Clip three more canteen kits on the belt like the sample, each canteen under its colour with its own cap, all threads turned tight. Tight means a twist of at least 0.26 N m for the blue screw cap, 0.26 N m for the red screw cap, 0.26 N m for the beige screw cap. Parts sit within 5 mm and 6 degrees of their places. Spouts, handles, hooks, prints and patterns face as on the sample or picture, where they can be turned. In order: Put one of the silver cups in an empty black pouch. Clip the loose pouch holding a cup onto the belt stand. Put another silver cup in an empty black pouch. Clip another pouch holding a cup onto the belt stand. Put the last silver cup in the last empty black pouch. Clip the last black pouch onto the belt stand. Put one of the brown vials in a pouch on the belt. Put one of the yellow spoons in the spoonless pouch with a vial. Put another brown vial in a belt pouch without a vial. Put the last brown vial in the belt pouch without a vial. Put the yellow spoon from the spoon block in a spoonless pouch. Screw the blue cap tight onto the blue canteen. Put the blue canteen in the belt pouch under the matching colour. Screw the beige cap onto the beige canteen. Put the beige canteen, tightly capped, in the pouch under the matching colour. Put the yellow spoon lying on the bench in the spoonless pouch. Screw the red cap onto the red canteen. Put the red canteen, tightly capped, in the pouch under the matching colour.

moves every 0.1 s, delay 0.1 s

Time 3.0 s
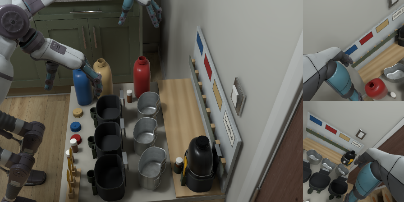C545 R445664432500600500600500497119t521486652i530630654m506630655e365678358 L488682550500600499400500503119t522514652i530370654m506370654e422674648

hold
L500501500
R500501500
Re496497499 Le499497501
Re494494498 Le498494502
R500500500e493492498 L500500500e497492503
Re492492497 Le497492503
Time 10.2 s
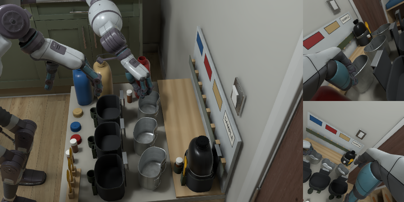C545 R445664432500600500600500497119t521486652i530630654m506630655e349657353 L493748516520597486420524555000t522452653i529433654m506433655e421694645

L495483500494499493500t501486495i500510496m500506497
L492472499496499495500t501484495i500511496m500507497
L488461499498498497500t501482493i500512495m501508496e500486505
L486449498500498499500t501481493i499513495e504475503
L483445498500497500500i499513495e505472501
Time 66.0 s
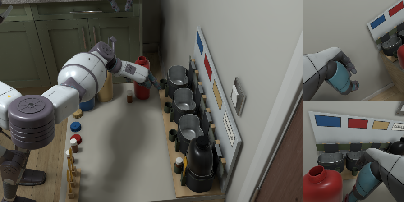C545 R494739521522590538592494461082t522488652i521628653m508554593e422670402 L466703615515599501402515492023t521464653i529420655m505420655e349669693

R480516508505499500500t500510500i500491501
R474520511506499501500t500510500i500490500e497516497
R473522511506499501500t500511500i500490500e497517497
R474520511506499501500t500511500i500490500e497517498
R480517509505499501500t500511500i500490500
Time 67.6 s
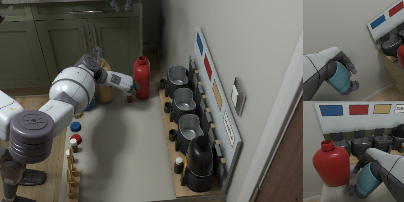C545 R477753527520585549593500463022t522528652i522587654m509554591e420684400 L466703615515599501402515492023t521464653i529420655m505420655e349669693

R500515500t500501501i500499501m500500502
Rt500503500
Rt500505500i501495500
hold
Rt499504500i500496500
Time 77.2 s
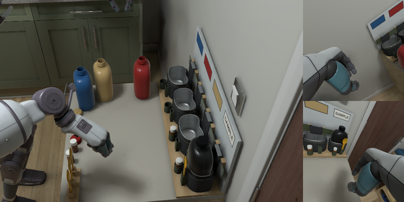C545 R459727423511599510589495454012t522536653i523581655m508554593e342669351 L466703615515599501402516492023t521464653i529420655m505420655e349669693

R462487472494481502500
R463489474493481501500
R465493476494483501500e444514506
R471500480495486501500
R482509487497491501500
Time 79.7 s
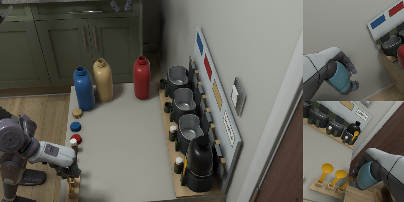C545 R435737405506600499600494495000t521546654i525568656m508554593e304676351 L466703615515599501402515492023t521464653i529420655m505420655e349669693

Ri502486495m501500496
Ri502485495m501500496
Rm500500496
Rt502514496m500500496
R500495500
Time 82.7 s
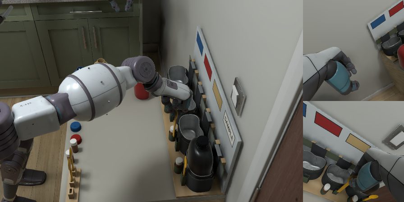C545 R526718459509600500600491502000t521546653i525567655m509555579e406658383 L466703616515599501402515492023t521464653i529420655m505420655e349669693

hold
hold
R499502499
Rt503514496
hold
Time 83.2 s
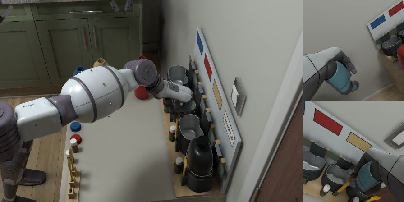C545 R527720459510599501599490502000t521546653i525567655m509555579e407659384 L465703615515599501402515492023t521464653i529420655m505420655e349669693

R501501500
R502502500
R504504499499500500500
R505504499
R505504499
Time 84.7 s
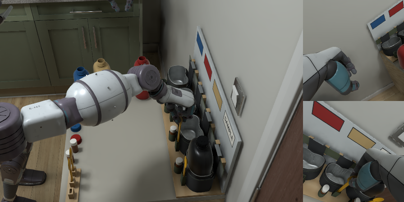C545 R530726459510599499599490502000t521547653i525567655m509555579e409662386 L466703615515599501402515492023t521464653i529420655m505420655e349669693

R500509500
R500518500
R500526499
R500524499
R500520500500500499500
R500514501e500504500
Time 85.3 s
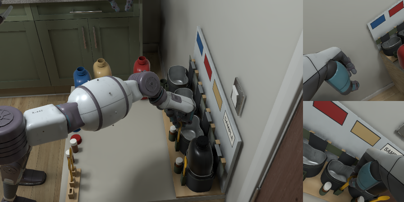C545 R530734459510599499599490502000t521547653i525567655m509555579e409665386 L466703615515599501402515492023t521464653i529420655m505420655e349669693

R500507500t504514495
hold
hold
hold
R500502500t503510497i502489496
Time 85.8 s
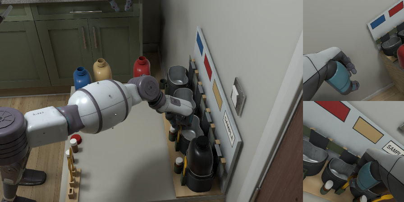C545 R530737459511599499599489502000t522547653i525567655m509555579e409666386 L465703615515599501402516492023t521464653i529420655m505420655e349669693

Rt501503499i501496499
R500501500t500499500i500501500
hold
Ri499501500
Rt500499500
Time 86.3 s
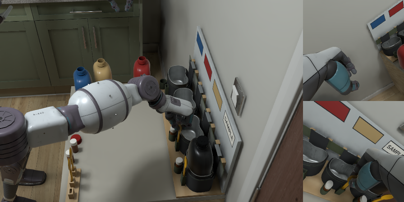C545 R530737459511599499599489502000t521545653i525569656m509555579e409666386 L466703615515599501402515492023t521464653i529420655m505420655e349669693

Rt500497500i499503500
Rt500492500i499508499m500499504
Rt500491500i499510499m500500505
R500500500t500495500i499507500m500497507
Rt500499500i500502500m500499508
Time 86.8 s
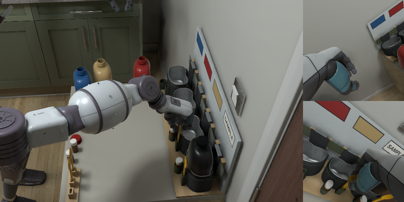C545 R530737459511599499599489502007t521538653i524576655m509555582e409666386 L466703615515599501402515492023t521464653i529420655m505420655e349669693

Rt500501500m500501505
R500498500t500499500i500502500m500502505
R500490500t500495500i499506500m500500503
R500480500t500492500i499509500m500500503
R499472500t500491500i499508500
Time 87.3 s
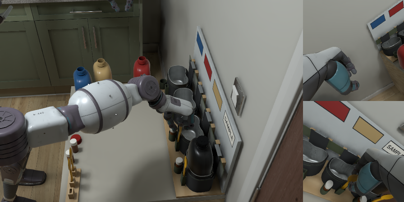C545 R530736459511599499599489502012t521535653i523581655m509554591e409666386 L466703615515599501402515492023t521464653i529420655m505420655e349669693

R495471499501499501500
R484476498503497502500
R471484497505495502500
R457493495506493503500e468498473
R448498495507492503500e460500469
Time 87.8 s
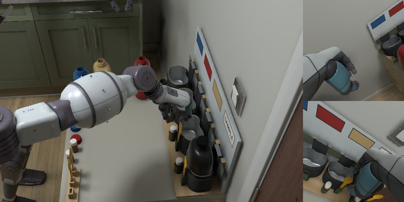C545 R524724458510600503599490505025t521527653i522589655m509555593e404662381 L466703616515599501402515492023t521464653i529420655m505420655e349669693

R444500497506492503500e460502471
R443499499505494503500e458502472
R442504500504494504500e461505476
R443501500504495503500e457504476
R443505500504495503500e459506479
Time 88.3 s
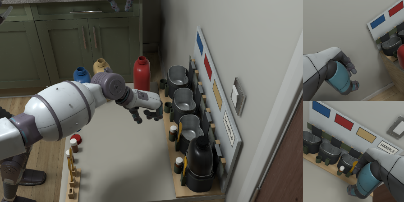C545 R497723457505599512599493516025t521527653i522589655m509555593e384663367 L466703615516599501402516492023t521464653i529420655m505420655e349669693

R444506500504495503500e457506480
R443513500504495504500e458509482
R446512500504496503500e459508485
R445521500503496503500e458511486
R447520501503496503500
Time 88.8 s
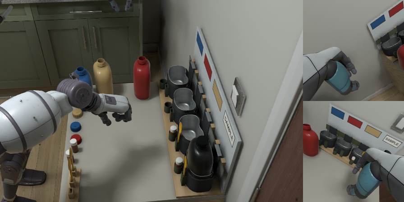C545 R469727456500598518597496523025t521527653i522589655m509555593e364666357 L466703615515599501402515492023t521464653i529420655m505420655e349669693

R447522501502496503500
R447524500502497503500
R448524501502497502500
R450524501503497502500
R456525501502497502500
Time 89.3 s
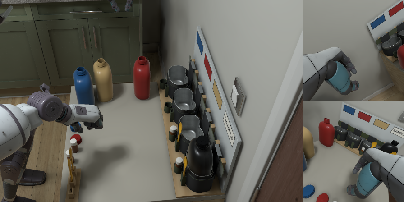C545 R443738456496598521596498528025t521527653i522589655m509555593e343672351 L466703615515599501402515492023t521464653i529420655m505420655e349669693

R465526500502498502500
R480525500
R491521500
R499512501
R500504500
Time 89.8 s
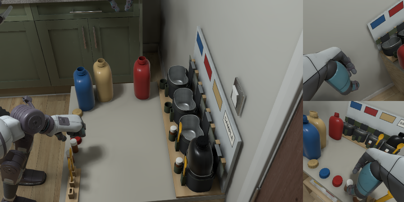C545 R428750456493597523595499531025t521527653i522589655m509555593e332674350 L465703615515599501402516492023t521464653i529420655m505420655e349669693

hold
hold
R500501500
R501508501
R501516501t500502500i500498500
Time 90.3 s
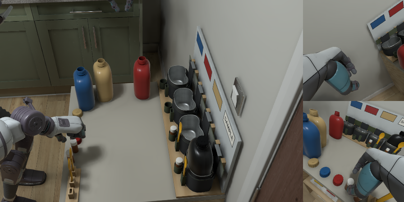C545 R428751456493597523595499531025t521527653i522589655m509555593e332674350 L466703615515599501402516492023t521464653i529420655m505420655e349669693

R500520501t500506500i500494500
R500518500
R499511500t500505500i500494500
Rt500504500i501494500
R500500500t500503500i501494500
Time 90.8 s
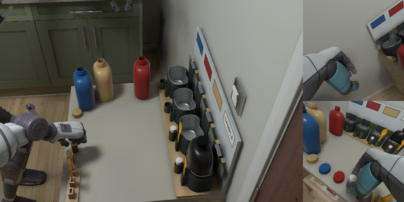C545 R428759456493597523595500531016t521532653i523583655m509555593e335675350 L466703615515599501402515492023t521464653i529420655m505420655e349669693

Rt500504500i501494500
Rt500504500i501494500
Rt500502499i500497499
Rt501507498i501493497m500500497
Rt501511497i501489496m500499496
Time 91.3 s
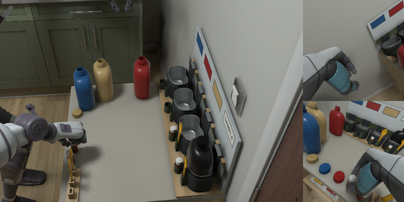C545 R428759456493597523595500531011t521535653i524577656m509555593e335675350 L466703615515599501402515492023t521464653i529420655m505420655e349669693

Rt501511497m500500496
Rt501512497m500500496
Ri502489497m500500496
Rm500500496
hold
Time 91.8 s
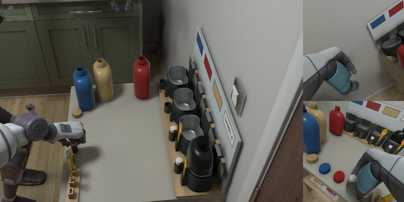C545 R428759456493597523595500531009t521536653i524576655m509554586e335675350 L466703615515599501402515492023t521464653i529420655m505420655e349669693

R501495501m500500496
R502486501
R508480504500504500500m500500496
R515479509500510500500e520495502
R524480515500515500500t502511498m500501498
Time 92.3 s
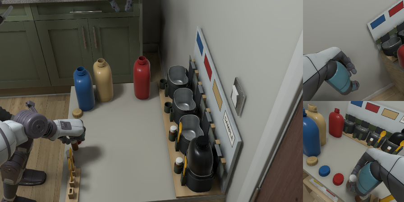C545 R429755456493597523596499530009t521536653i524576655m509555581e335675350 L466703615515599501402515492023t521464653i529420655m505420655e349669693

R531480518499518500500
R533481519499520501500
R533481520499521500500
R533482520500521499500
R532485520500521499500
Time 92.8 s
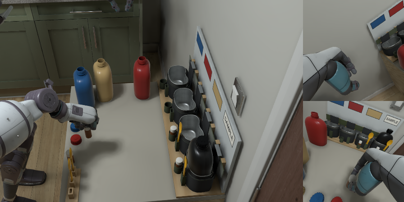C545 R443745465500597524600501499009t521536653i524576655m509555579e356673354 L466703615515599501402515492023t521464653i529420655m505420655e349669693

R533487519499521500500
R533489520499520500500e560495527
R534492521499520500500e559493529
R533494521499520500500
R533497520499521500500
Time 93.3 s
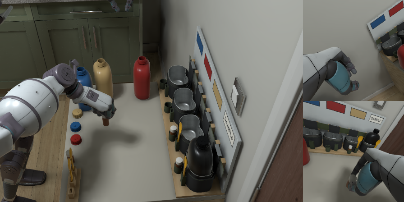C545 R459738475508597523594501465009t521536653i524576655m509555579e384670366 L466703615515599501402515492023t521464653i529420655m505420655e349669693

R533499520499521500500
R533501520499521500500
R533501521499521499500
R533501521499521500500
R533500521499520500500
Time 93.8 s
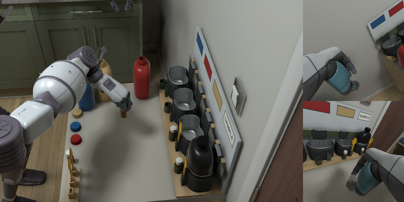C545 R476737486516597519575501434009t521536653i524576655m509555579e409671386 L466703615515599501402515492023t521464653i529420655m505420655e349669693

R533500520499520500500e537501545
R533501520499520499500e534502545
R533501520500521500500e532496547
R533502521500521500500e530485549
R534499521499520499500e528475552
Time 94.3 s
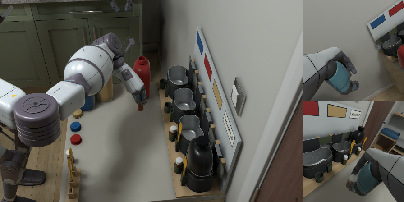C545 R492738496521597512547501412009t521536653i524576655m509555579e426672408 L466703615515599501402515492023t521464653i529420655m505420655e349669693

R533499521499520499500e525472554
R533500520499520500500t503511497i501490497e522471557
R534499520500521500500e519473559
R533502519500520500500e516480559
R531506518500518500500e513495554
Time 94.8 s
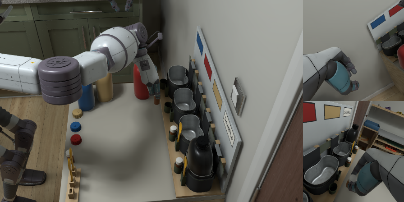C545 R509738506523597503514500401009t522536653i524576655m509555579e438659436 L466703615515599501402515492023t521464653i529420655m505420655e349669693

R525511514499513499500e509505542
R516517507500507499500e506512525
R508517502e503512510
hold
R500501500500500500500
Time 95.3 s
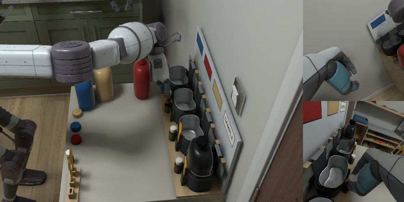C545 R520744512523597499494500400009t522536653i524576655m509555579e442661455 L466703616515599501402515492023t521464653i529420655m505420655e349669693

hold
hold
hold
hold
R500501499
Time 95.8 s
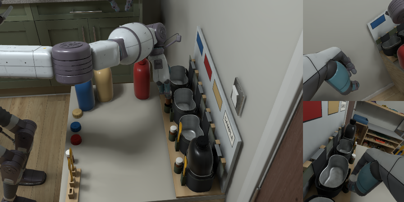C545 R520744512523597499494500400009t522536653i524576655m509555579e442661455 L466703616515599501402515492023t521464653i529420655m505420655e349669693

R500504499
R500506500
R501507500
R501506500501500499500
R500506499
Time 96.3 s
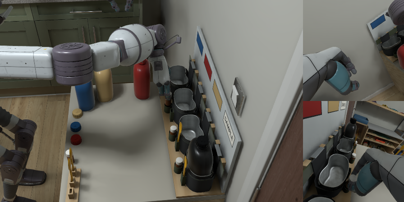C545 R520746512523597499494500400009t522536653i524576655m509555579e442662455 L466703615515599501402515492023t521464653i529420655m505420655e349669693

R500506499
R500506499
R500506500t501511497i502489497
R500506500
R500506500
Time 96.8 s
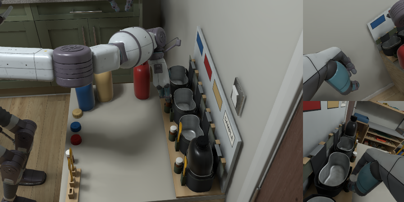C545 R520749512524597500494501400009t522536653i524576655m509555579e442664455 L466703615515599501402515492023t521464653i529420655m505420655e349669693

R500506500
R500506500
R500506500
R500506500
R500506501
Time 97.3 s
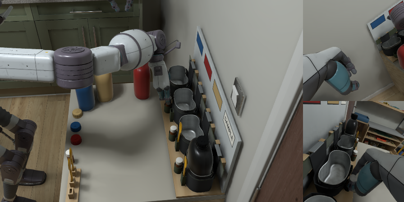C545 R520752512524597499494501400009t522536653i524576655m509555579e442666455 L466703615515599501402515492023t521464653i529420655m505420655e349669693

R500507500
R500507500
R500507500
R500505500
hold
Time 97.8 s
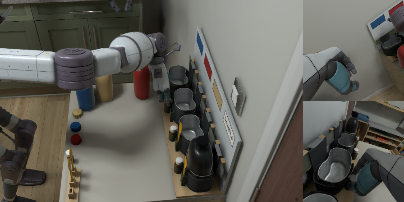C545 R520755512524597500494501400009t522536653i524576655m509555579e442668456 L466703615515599501402515492023t521464653i529420655m505420655e349669693

R500500500
hold
hold
R500500500
hold
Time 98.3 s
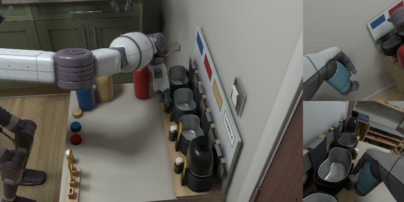C545 R520755512524597500494501400009t522536653i524576655m509555579e442668456 L466703615515599501402515492023t521464653i529420655m505420655e349669693

hold
Rt500505499i500494499
R500499500t500499500i500499500
Ri500501500
hold
Rt501500500i500501500
Rt500499500i500501500
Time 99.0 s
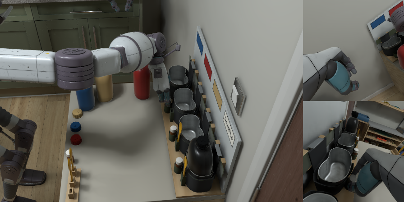C545 R520755512524597500494501400012t522534653i524578655m509555579e442668455 L466703615515599501402515492023t521464653i529420655m505420655e349669693

Rt500495500i499505500m500500501
Rt500494500i499507499m500499506
Rt500496500m500500507
Rt500499500m500500507
R499495499t500501500m499500507
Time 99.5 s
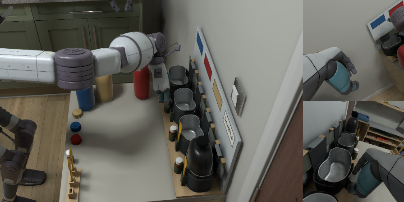C545 R520755512524597500494501400020t522529653i523585654m509555584e442668455 L466703615515599501402515492023t521464653i529420655m505420655e349669693

R498486498500499501500m499499506
R493480492500496501500m500500503
R484480483500492501500m500500502
R474483471499487502500t500503500i500499500m500500502
R467485463499483503500t500504500i500497500
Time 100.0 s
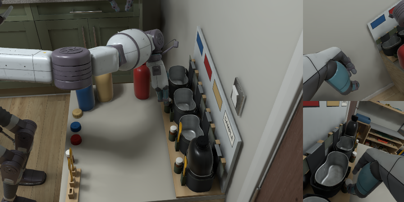C545 R517749509523597500499501400020t522530653i523586654m509554591e441663449 L466703616515599501402515492023t521464653i529420655m505420655e349669693

R464486459499482504500t500504500
R462487459499481504500i500497500
R462487460499481504500i500497500
R462488460498481503500t500502500i500498500m500500499
R463487460498481503500t499500500i500501500m500501500
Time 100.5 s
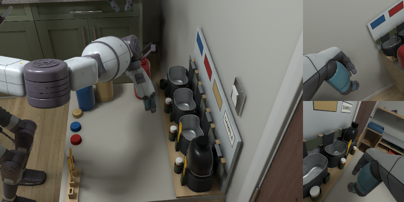C545 R500742489518598505530499405014t522534653i523583654m508554593e430652419 L466703615515599501402516492023t521464653i529420655m505420655e349669693

R463488460498481503500i500501500e459485445
R463487459498481503500t500504499i500496499m500500499e454486445
R462487460498481503500t500501500i500500501m500500501e450488447
R462487460498481503500i500501500m500500501
R462488461498481503500t500504499i500497499m500500499
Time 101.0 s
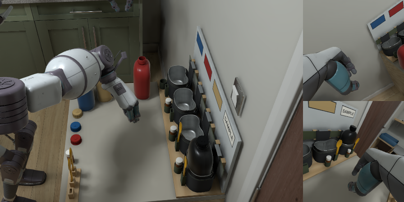C545 R482735469513599506560497420011t522537653i523581654m508554592e410645390 L466703615516599501402516492023t521464653i529420655m505420655e349669693

R463487460497481502500t500499500i500499500m500499500
R463488460497481502500m500500501
R463488460497481502500m500500501e425513454
R462488461497481502500e421517459
R462487461497481501500
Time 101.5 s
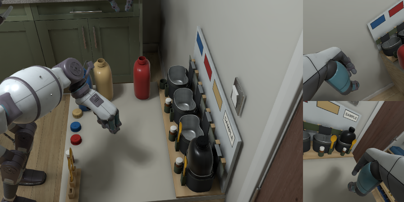C545 R463729448508600504583496444012t521536653i523581655m509554593e378648365 L466703615515599501402516492023t521464653i529420655m505420655e349669693

R463488462498481501500
R465488463498482501500
R466489464497482500500
R467491465497483500500
R468495467497484500500e428543499
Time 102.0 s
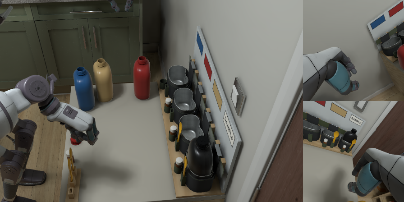C545 R445723429506600501596494474012t521535653i523581655m509554593e336666350 L466703615516599501402516492023t521464653i529420655m505420655e349669693

R472500470498486500500e438532504
R482509480499491501500e460519504
R491515491499496501500
R499510498
hold
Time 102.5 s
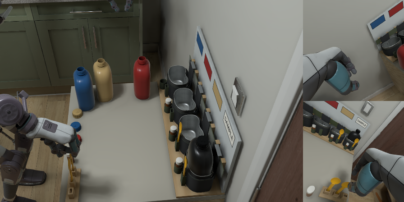C545 R434724416507600499600493493012t521535653i523581655m509554593e311681350 L465703615516599501402516492023t521464653i529420655m505420655e349669693

R501500500500500500500
hold
R500500500
R500505499
R501513499501499500500
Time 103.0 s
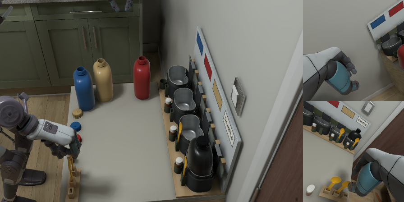C545 R434725416507600499600493494012t521535653i523581655m509554593e311681350 L466703615515599501402515492023t521464653i529420655m505420655e349669693

R501519499
R500522499
R500521500t500503500i500497500
R500519500t500504500i500495500
R500513500
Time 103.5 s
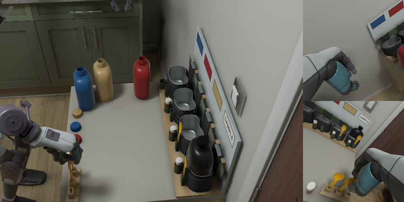C545 R435734416506600500600494494011t521536653i523581655m509554593e310680350 L466703615515599501402515492023t521464653i529420655m505420655e349669693

Rt500503500i501495500
Rt500503500i501495500
Rt500503500i501495500
Rt499503500i500495500
Rt499503500i500495500
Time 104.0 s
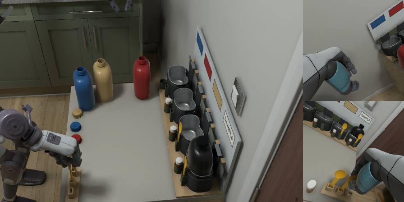C545 R435737416507600500600493494002t522541653i524573655m509554593e310680350 L466703615515599501402515492023t521464653i529420655m505420655e349669693

Rt500503500i501495500
Rt500504500i500495500
Rt500499500i500498500
Rt501504499i501494498m500500498
Rt502510497i502490496m500499496
